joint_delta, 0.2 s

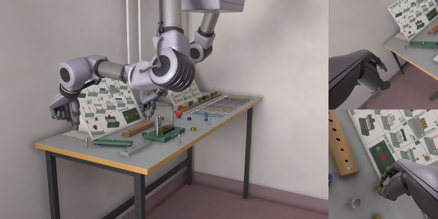R joints 20 19 46 50 -38 -67, 518 -426 33, 8 -15 -99, 87 50 0, 3, tips 15 34 124, 21 59 125, 5 45 63, -12 42 56, -28 39 51. L joints -23 22 119 31 -57 -4, 353 301 181, -4 -14 -99, -97 26 0, 15, tips 15 -25 124, 22 -67 126, 5 -44 74, -11 -40 66, -27 -38 59. Torso joints 674. Base. Camera -474 1121 496, 49 -84 -23, -87 -50 0

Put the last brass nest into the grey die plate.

R445497602443481589497t501506499i500493498m500500500r500500500l500501499 L498502501500501501500t500500500i500500500m500500500r500500500l500500500
